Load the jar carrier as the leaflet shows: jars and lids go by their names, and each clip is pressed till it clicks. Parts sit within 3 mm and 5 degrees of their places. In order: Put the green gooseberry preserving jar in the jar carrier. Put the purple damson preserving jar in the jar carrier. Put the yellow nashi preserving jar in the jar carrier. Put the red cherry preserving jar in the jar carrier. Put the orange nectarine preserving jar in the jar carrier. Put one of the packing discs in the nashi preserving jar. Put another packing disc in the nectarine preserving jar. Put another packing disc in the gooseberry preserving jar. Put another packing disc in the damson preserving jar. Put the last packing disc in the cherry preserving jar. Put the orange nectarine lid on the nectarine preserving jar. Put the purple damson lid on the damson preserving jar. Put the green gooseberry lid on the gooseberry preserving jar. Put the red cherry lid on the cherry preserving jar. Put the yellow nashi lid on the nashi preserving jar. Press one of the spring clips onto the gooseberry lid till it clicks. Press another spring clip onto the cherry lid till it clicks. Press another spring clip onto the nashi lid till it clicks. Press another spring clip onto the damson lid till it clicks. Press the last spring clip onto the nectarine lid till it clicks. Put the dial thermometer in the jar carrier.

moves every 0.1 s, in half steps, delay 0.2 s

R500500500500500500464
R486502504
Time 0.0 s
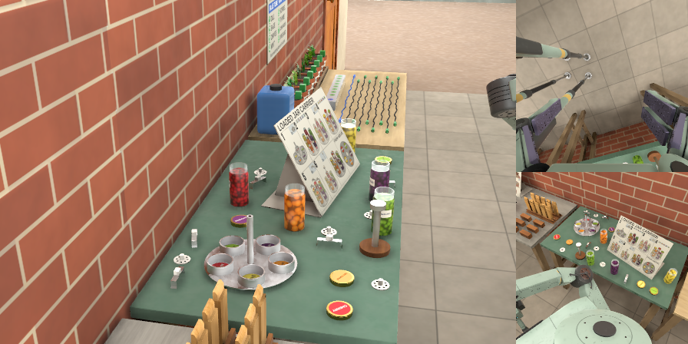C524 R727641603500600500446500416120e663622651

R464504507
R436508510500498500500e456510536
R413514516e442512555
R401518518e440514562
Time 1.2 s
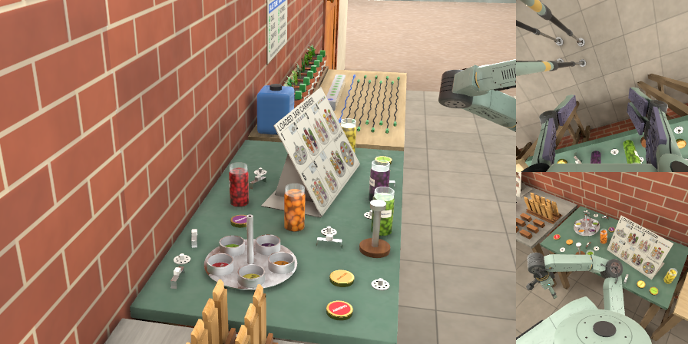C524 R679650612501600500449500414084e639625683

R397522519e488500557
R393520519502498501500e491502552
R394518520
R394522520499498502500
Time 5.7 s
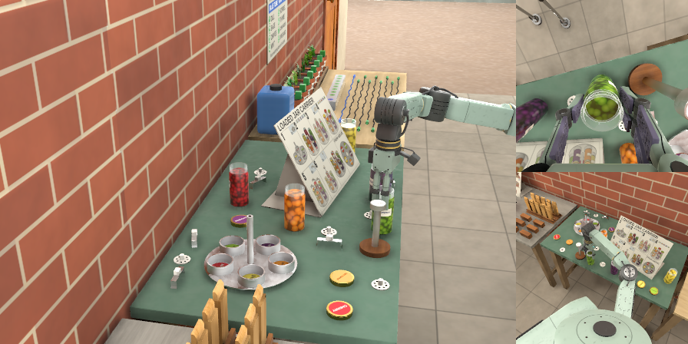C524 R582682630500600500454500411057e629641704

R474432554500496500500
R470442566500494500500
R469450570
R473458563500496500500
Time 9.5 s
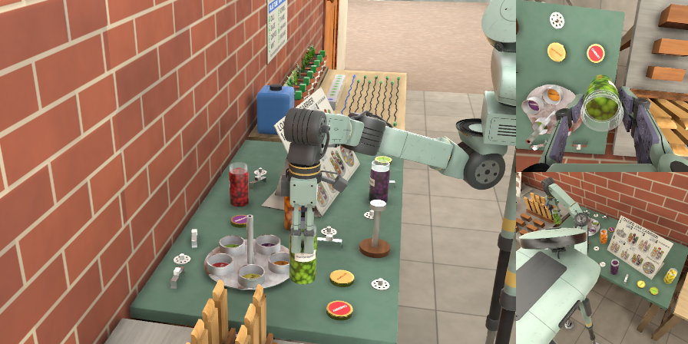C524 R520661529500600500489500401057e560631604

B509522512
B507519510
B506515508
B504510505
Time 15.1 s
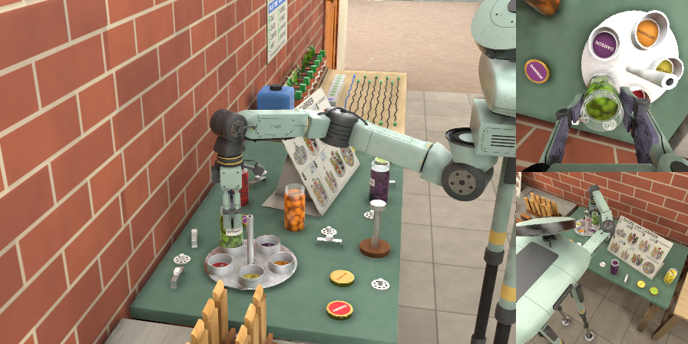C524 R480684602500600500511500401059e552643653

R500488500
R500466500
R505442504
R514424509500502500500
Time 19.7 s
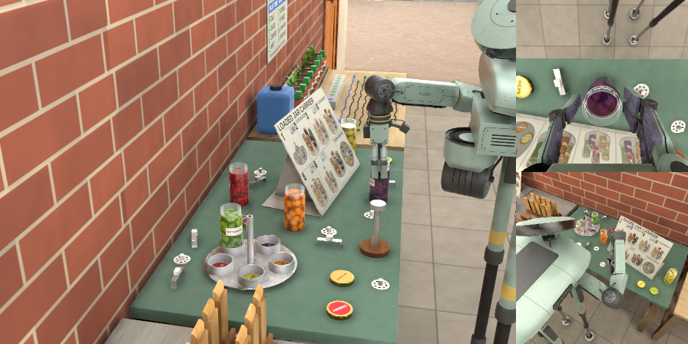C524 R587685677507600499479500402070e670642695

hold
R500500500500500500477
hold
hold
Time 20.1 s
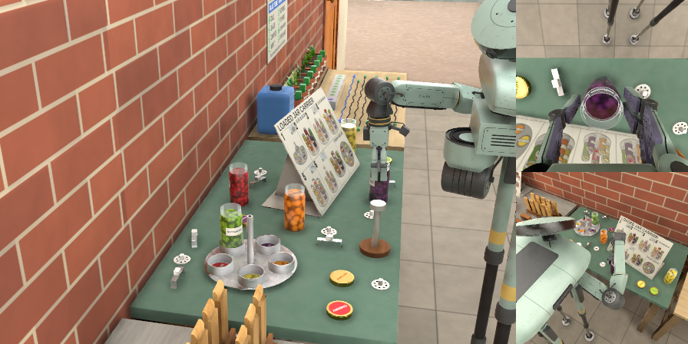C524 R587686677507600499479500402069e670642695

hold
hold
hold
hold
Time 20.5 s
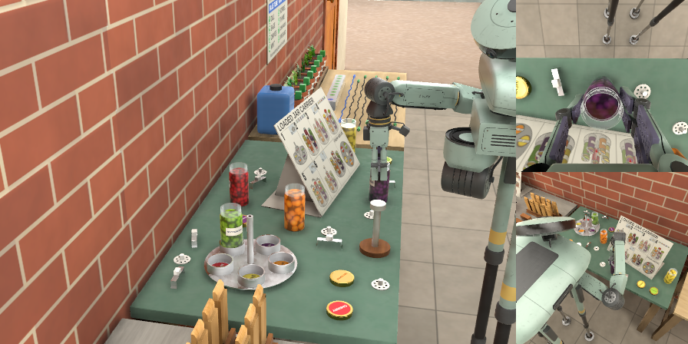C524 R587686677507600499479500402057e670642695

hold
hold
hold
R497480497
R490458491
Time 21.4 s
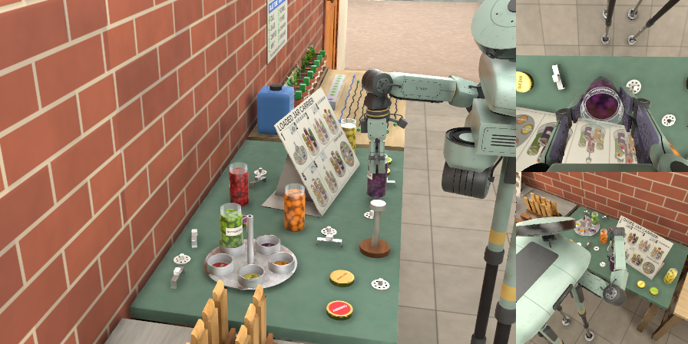C524 R582676672507600499480500402056e662635697

R433472423500496500500e406452505
R432476425499494502500e393482511
R431478422499494502500e386488507
R431480421499494502500e393474492
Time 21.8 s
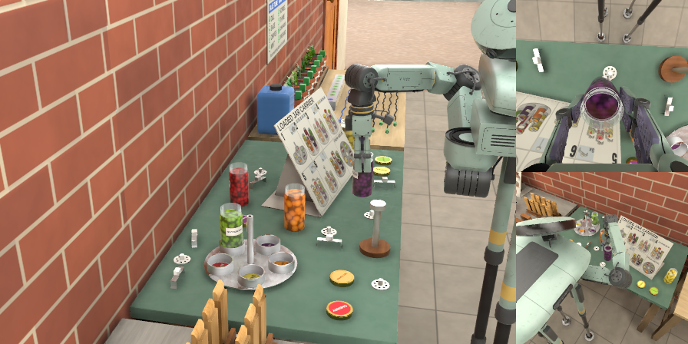C524 R568670655507600499484500401056e642626698

R435484422500494500500e399468481
R435484422e388490482
R431486421499496502500e387498478
R430490424499494502500e389506472
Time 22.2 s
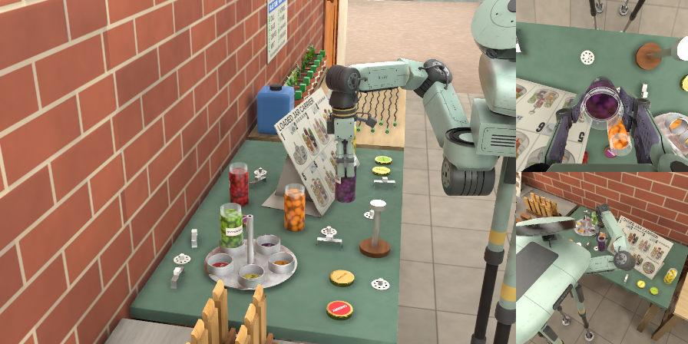C524 R555667640508600500488501401056e624621696

R428492426499494502500e385512464
R422498430500494500500
R418504435499494502500
R414506440499494502500
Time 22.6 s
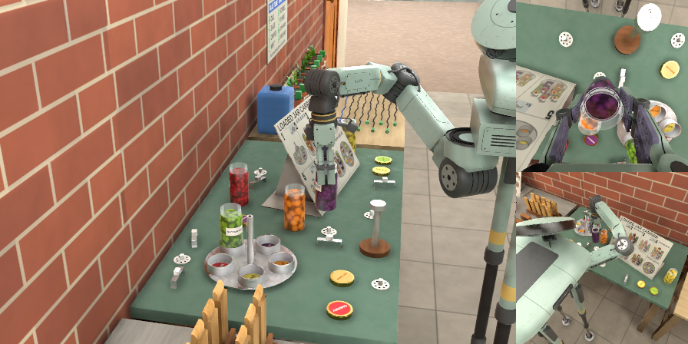C524 R540665624507600500492500400056e599622690

R411510445
R411514452499496502500
R411514456499494502500
R418514462499494502500
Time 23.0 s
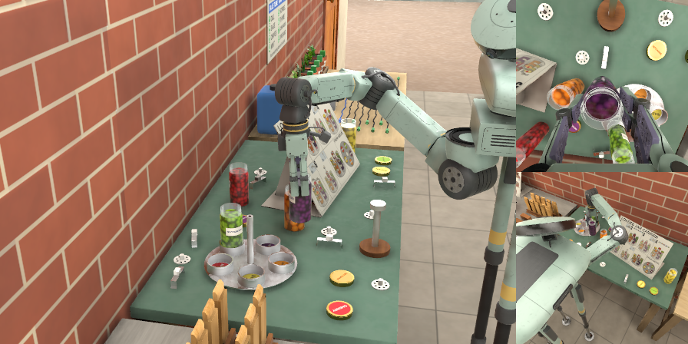C524 R519668610508600500496500400056e575623675

R433512474
R453508484499498502500
R471502493499498502500
R488500498
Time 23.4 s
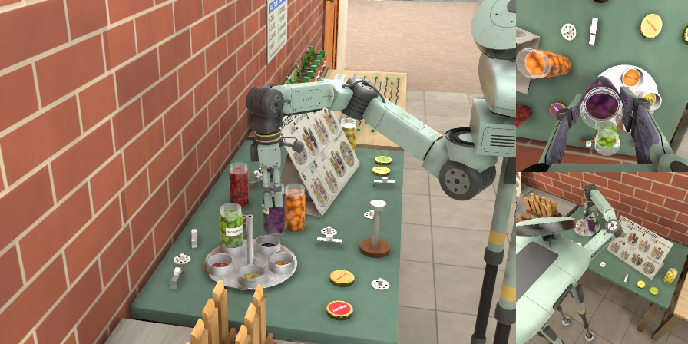C524 R505670603508600500498500400056e566626666

R496498501
hold
hold
hold
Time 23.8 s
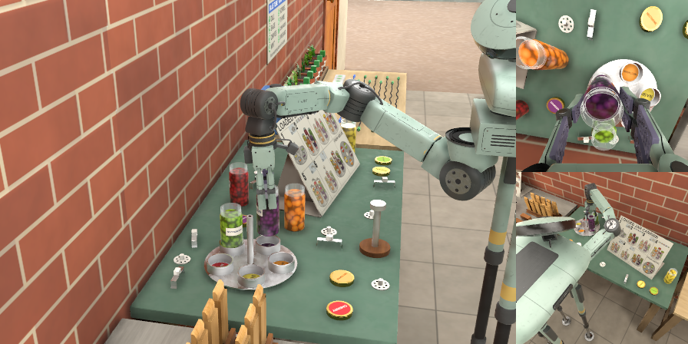C524 R503671603507600500499500400056e563627663

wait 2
R500510500
R500522500e503502505
R500526500
R502524501
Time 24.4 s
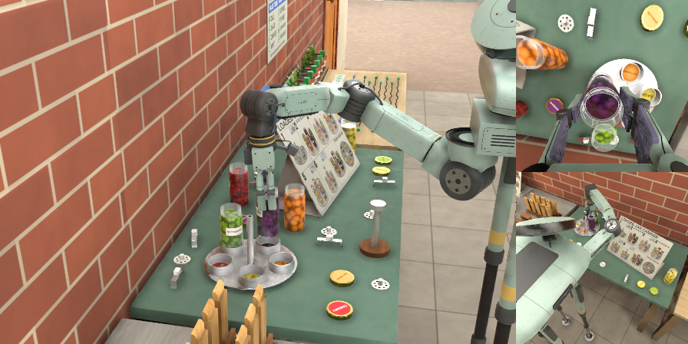C524 R503673603507600500499500400056e563627663

R502526501
R500526500
R500524500
R500522500
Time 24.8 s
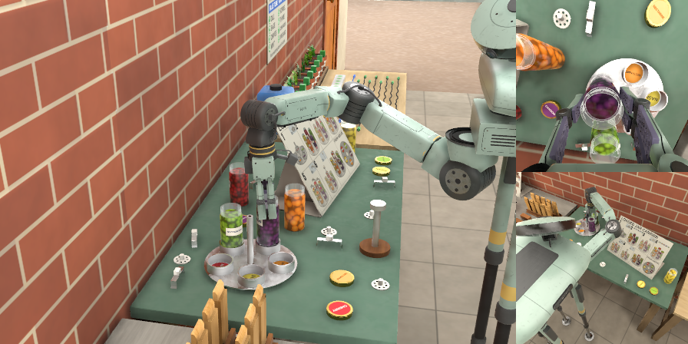C524 R503679603507600500499500400056e563629665

R500516500
R500512500
hold
hold
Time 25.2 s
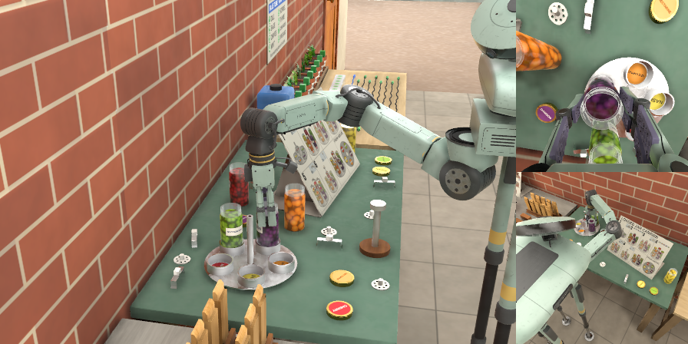C524 R503683603507600500499500400056e563631666

R500500500
hold
hold
R500502500500500500511
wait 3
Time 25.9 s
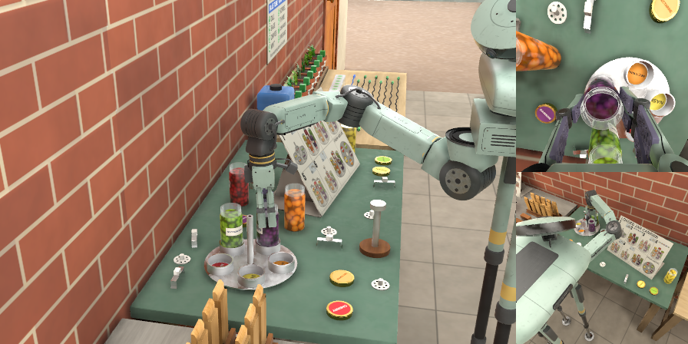C524 R503684603507600500499500400058e563632666

R500488500
R500464500
R504440506500502500500
R511422516500504500500
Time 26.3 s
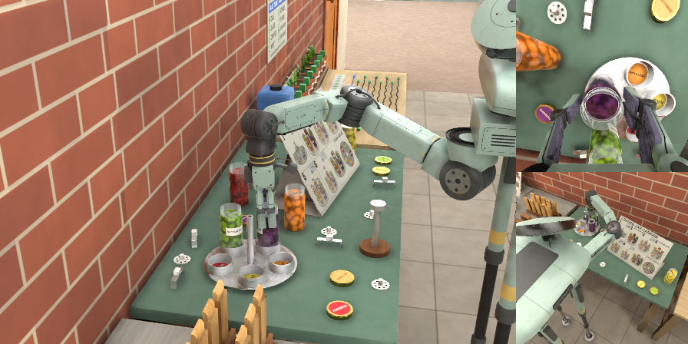C524 R503683603507600500499500400068e563631666

R524428542502510501516
R543456569502518501500
R555482588502524501500
R558494593500524500500e581488569
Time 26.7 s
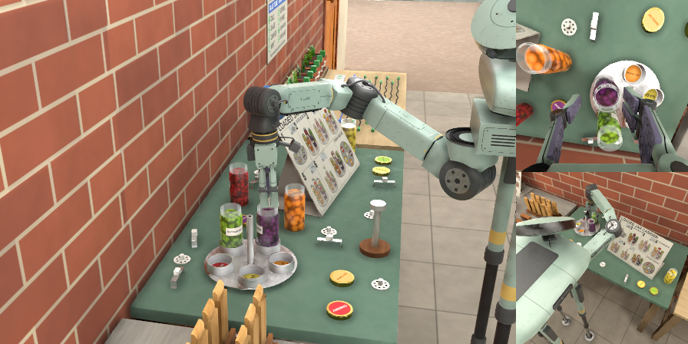C524 R506668609506600500494501400070e571624670

R558500593502524501500
R560504593503524499500
R562506594503524499500
R560508591500524500500
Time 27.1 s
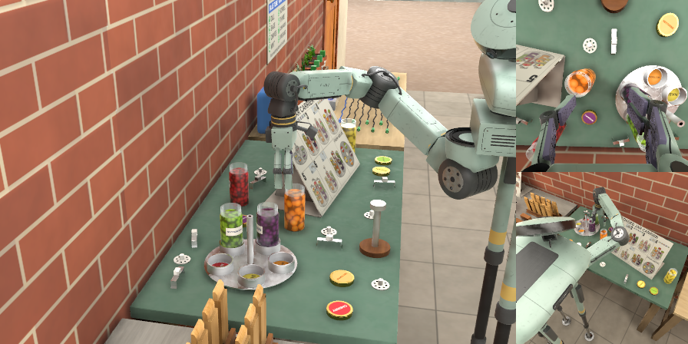C524 R517666626505600500478501402084e584622681

R560506591500524500500e593504543
R562506592503524499500
R560506591503524499500
R561508590502524501500
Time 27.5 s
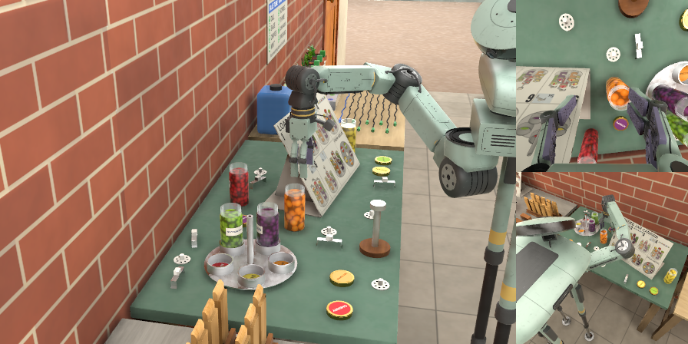C524 R530668646504600499461501408084e604623693

R561506590502524501500
R563504590501524498500e590510513
R563504590501524498500e587508505
R561504590502524501500e583512502
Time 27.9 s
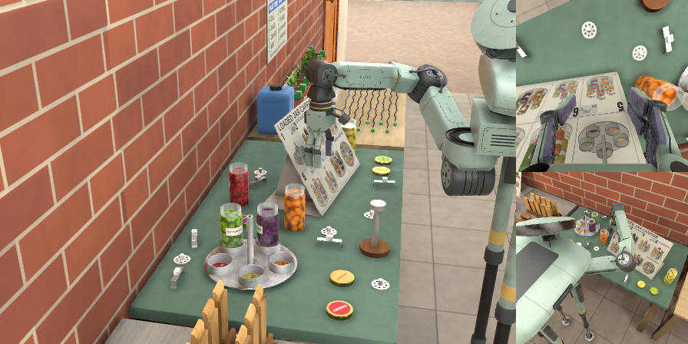C524 R544669666503600500445502416084e624626699

R562504592502524501500e580514499
R562504592502524501500
R560504591502524501500
R558502593503524499500
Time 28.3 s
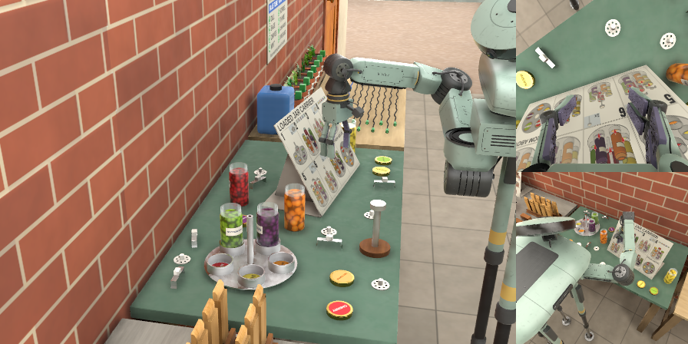C524 R557670685503600500431502428084e642629699

R556500592501524498500
R555502594502524501500
R554502598502524501500e539504490
R550500598502524501500
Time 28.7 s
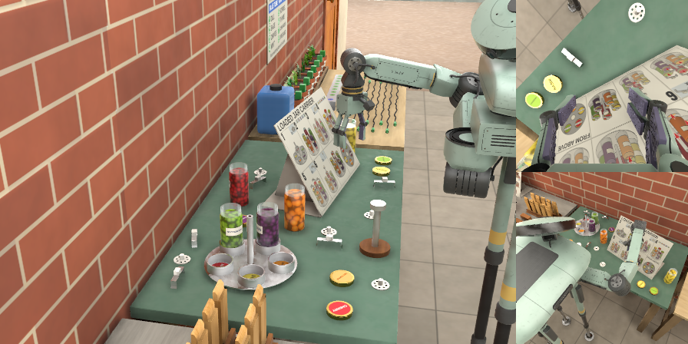C524 R570670705503600499419502441084e655633698

R543500599502524501500
R540500604502524501500
R529498602502524501500
R522498606502524501500
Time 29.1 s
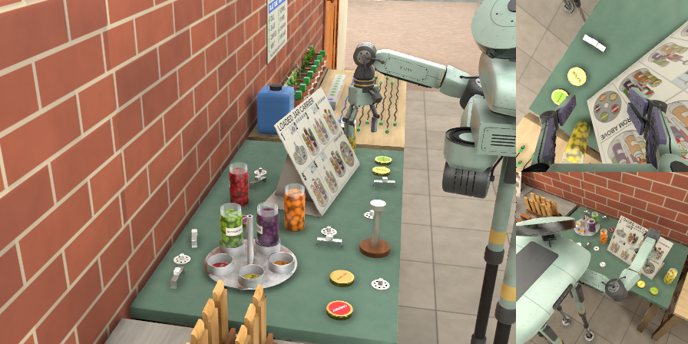C524 R582671729501600499409501459084e661634697

R511498609502524501500
R498498609502524501500
R478496604504524499500
R461494599504522499500
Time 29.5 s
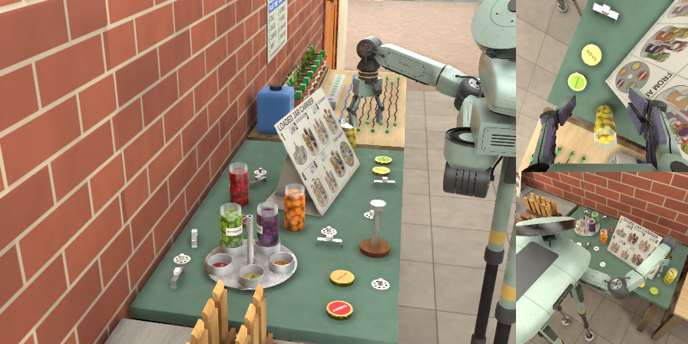C524 R586670752500600498403500476084e652635700

R455494580504518501500
R457496555504514501500
R468496532504510499500
R480496517
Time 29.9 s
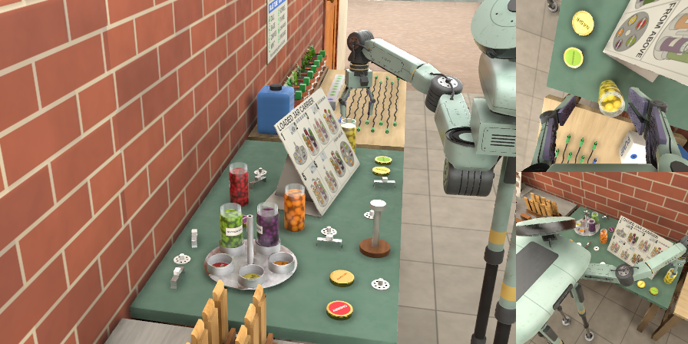C524 R579669771500600498400500491084e628635702

R489498507
R495500503502500501500
hold
R498500499
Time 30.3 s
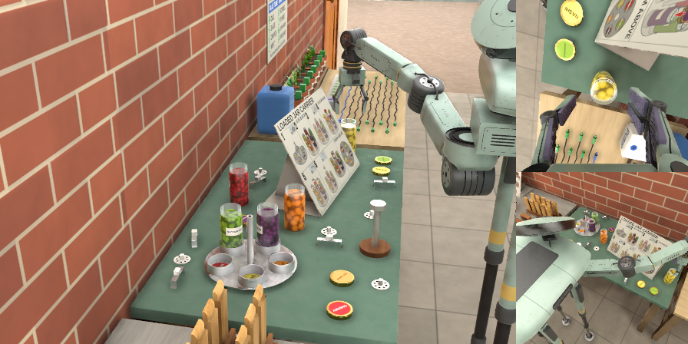C524 R576669774500600499400500495084e622634702

hold
hold
R496516499
R495536496
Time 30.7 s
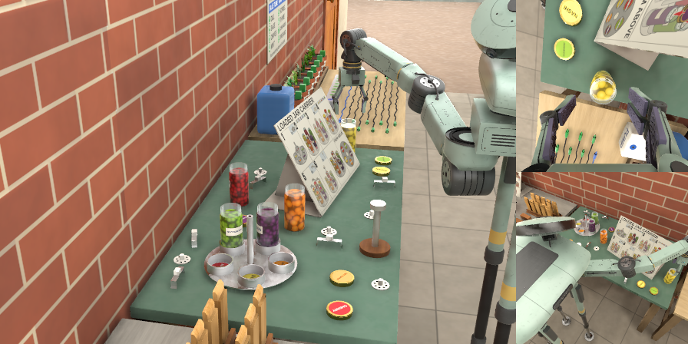C524 R576669774500600500400500495084e623634702

R497550497
R501552498500500500486
R500548500
R500540500
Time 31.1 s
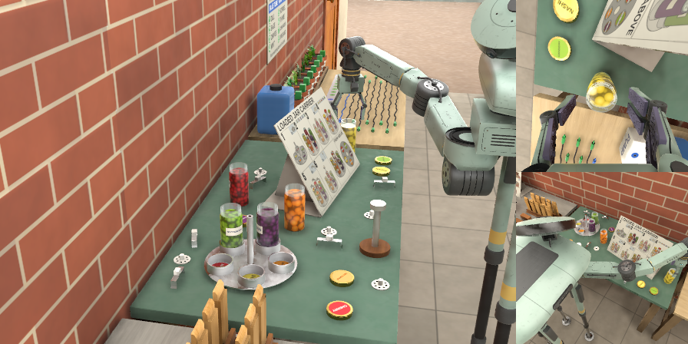C524 R575677774500600500400500495083e626638703

R498532499
R500522500
hold
hold
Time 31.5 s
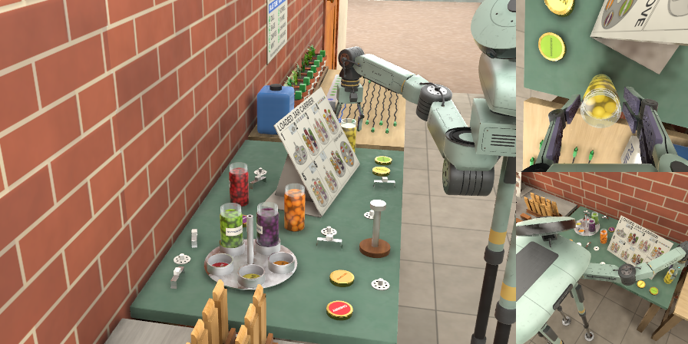C524 R575685773500600500400500495070e630642704

R500500500500500500477
hold
hold
hold
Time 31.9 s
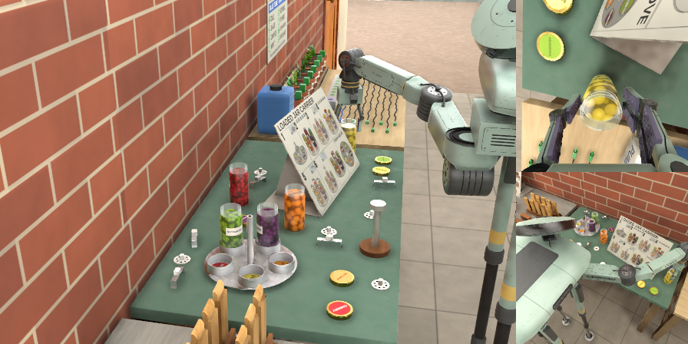C524 R575686774500600500400500495066e630643704

hold
hold
hold
hold
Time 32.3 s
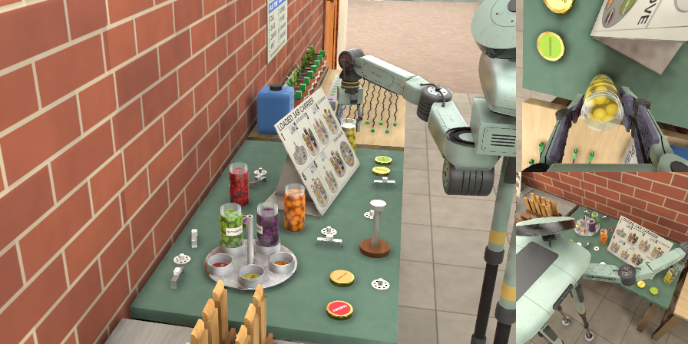C524 R575686774500600500400500495057e630643704

hold
hold
R504476499
R512452496
R535436478
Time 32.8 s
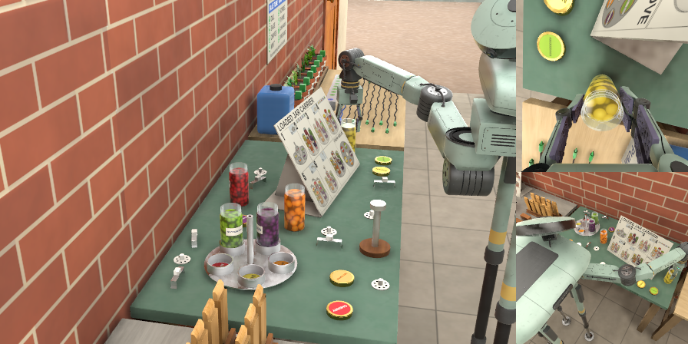C524 R575685773500600500400500495057e630643704

R555434455500502500500
R556444432
R546456410
R528468396
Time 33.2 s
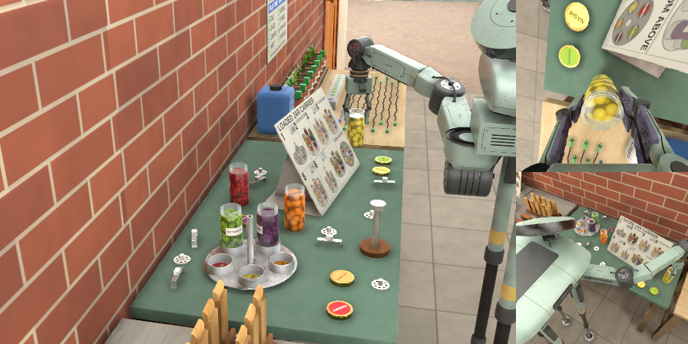C524 R583673767500600501400500495057e639637703

R513474391
R498480390
R489484387
R482486387498502499500
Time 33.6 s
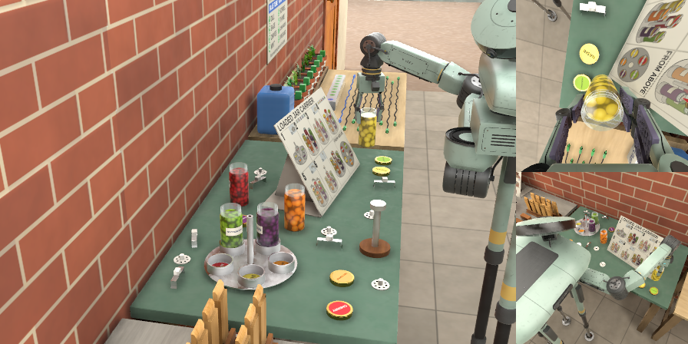C524 R588667743500600501400500495057e661632696

R477488389e520482483
R472490392e511480487
R467492390e501480490
R467494390e495486496
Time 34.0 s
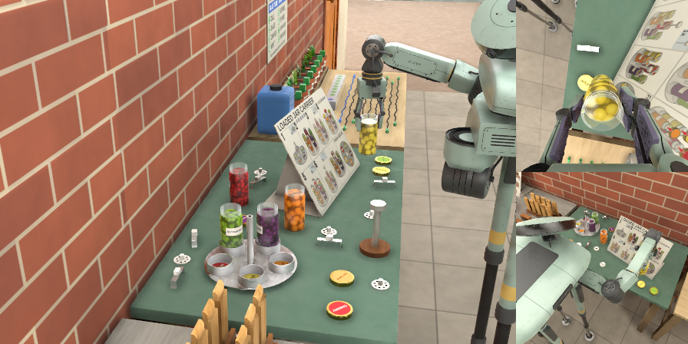C524 R584665719500600501400500496057e666629692

R464494393e484494505
R461494395497502501500e473496510
R459496394e462496513
R457496393e453498516
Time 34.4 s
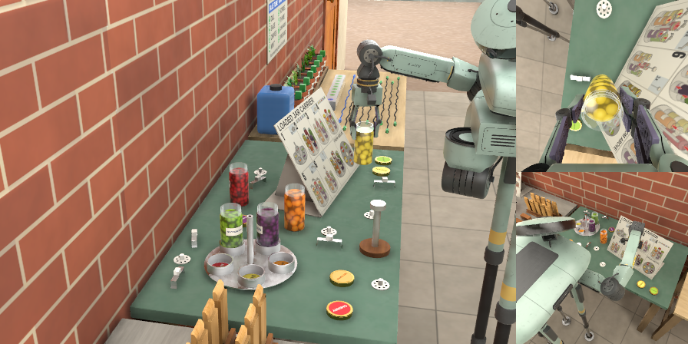C524 R577664699500600501400500497057e665627692

R457496395e442496517
R454496396e431498519
R452496396e420500520
R452498396e413496514
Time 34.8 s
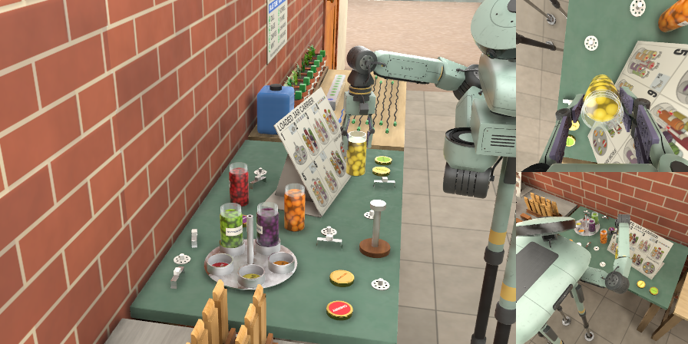C524 R568663677500600501400500497057e655626695

R452498396498502499500e404498510
R453498398e398498504
R450500402
R448500401499500502500
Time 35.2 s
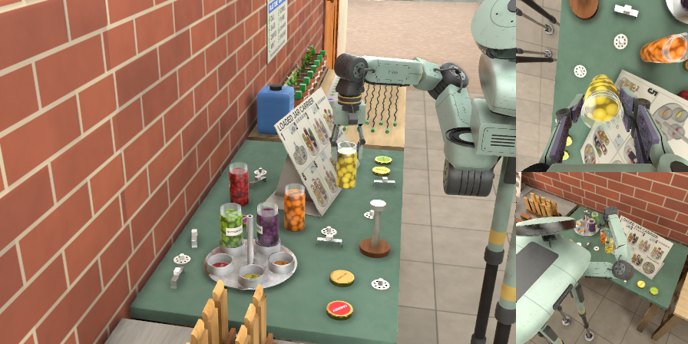C524 R557663652501600500400501498057e631624698

R447498398e392490477
R448498401e386504475
R446502402e380512469
R445502404499502502500e392500456
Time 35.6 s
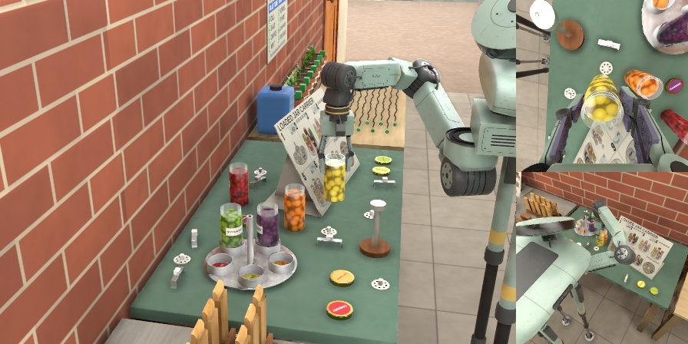C524 R547664633500600500400500498057e615621695

R443502403e393506448
R441500405e395512442
R440502407
R440504409
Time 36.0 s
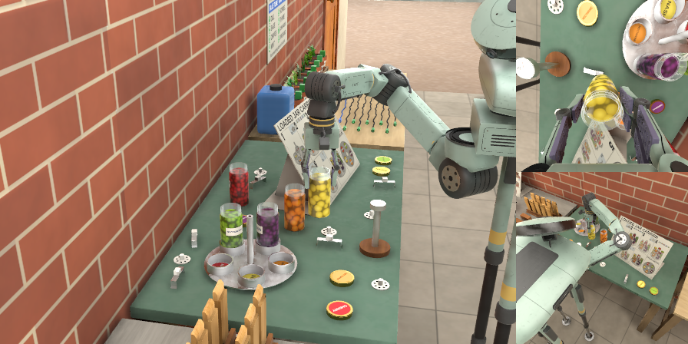C524 R535664612500600500400500499057e590622685

R439502410
R435504411499502502500
R430506412
R428508413
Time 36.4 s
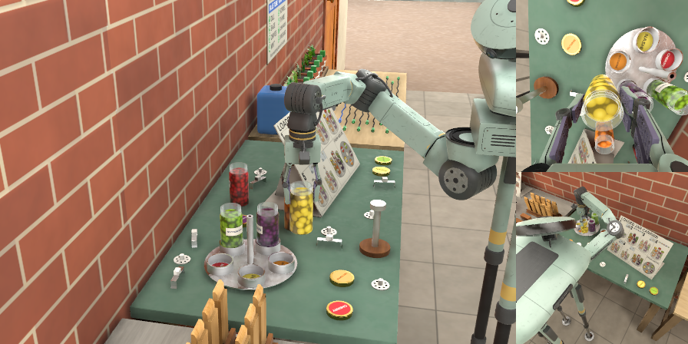C524 R521666590501600500400501500057e568621665

R424508418
R420510429
R421512440
R433510459
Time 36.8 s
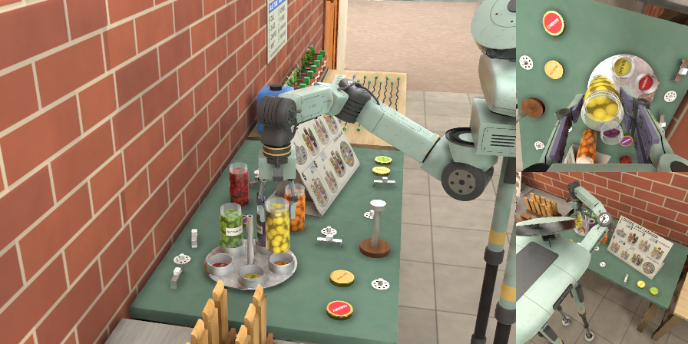C524 R505668572501600500400501500057e555624645

R449508477
R468504494
R485500499
hold
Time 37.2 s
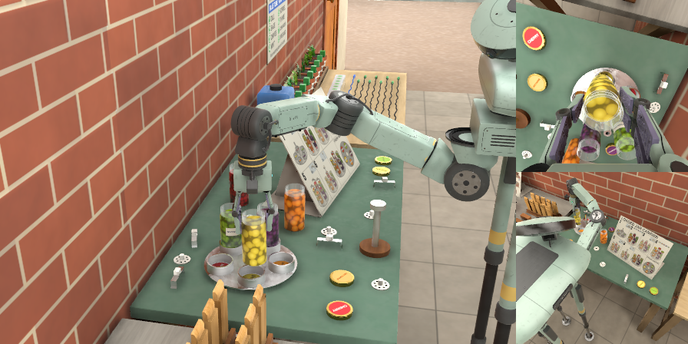C524 R494671566500600500400500500057e551627634

R497496501
R499496502500502500500
hold
R500498500
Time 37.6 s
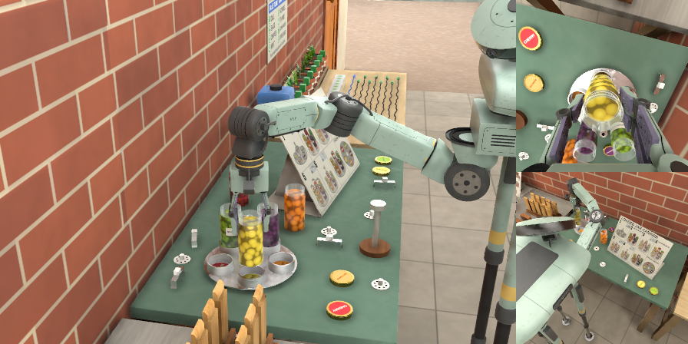C524 R493670566500600500400500500057e551627634

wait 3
R501508498
R501520498
R501528498
R500526500
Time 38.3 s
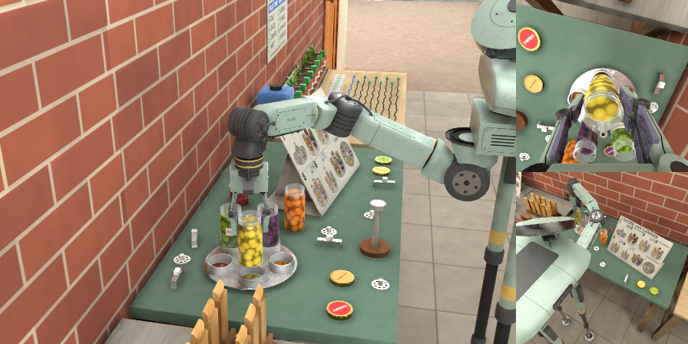C524 R493671566500600500400500501057e550627634

R500526500
R500526500
R502524501
R502522501
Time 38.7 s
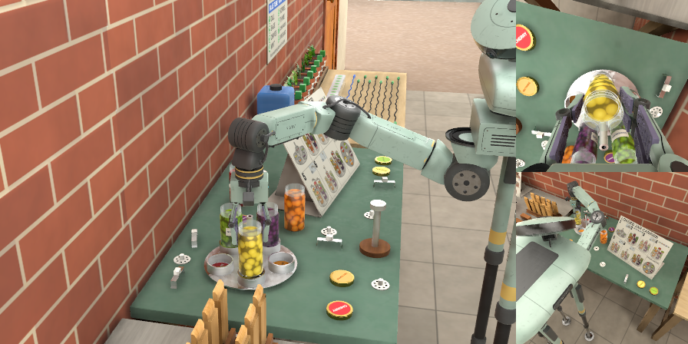C524 R493679566500600500400500501057e549631635

R500518500
R500512500
hold
R500500500
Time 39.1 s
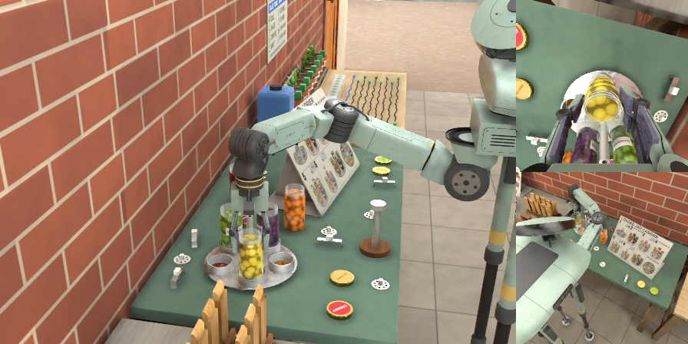C524 R493683566500600500400500501057e549633636

hold
hold
hold
R500502500500500500511
hold
